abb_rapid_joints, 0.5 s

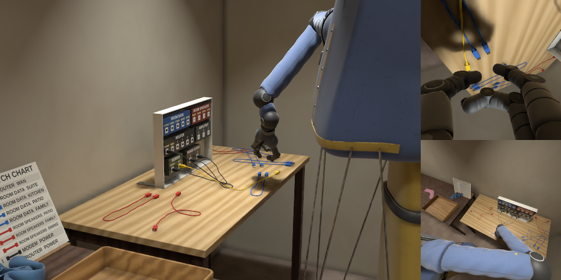R joints 3 94 -53 120 -55 -58 149, 338 -796 934, 10 -64 -76, 84 -37 41, 0, tips 0 -28 170, 15 13 178, -15 -25 119. Torso joints 915. Base. Camera 290 1586 1573, 12 -96 -23, -99 -13 0
MoveAbsJ [2.7,94.2,-52.9,119.7,-55.4,-57.7,148.9], vmax, fine, tool0;
g_MoveTo 0.0;
Set_thumb [0.0,-28.3,170.1];
Set_index [15.2,12.8,177.9];
Set_middle [-15.2,-25.4,118.8];
Set_torso [915.0];
Set_base [0.0,0.0,0.0];

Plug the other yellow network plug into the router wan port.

MoveAbsJ [0.4,92.5,-56.4,110.6,-51.8,-51.6,159.0], vmax, fine, tool0;
g_MoveTo 0.3;
Set_thumb [0.0,-28.1,169.3];
Set_index [15.2,12.3,177.4];
Set_middle [-15.2,-25.4,118.6];
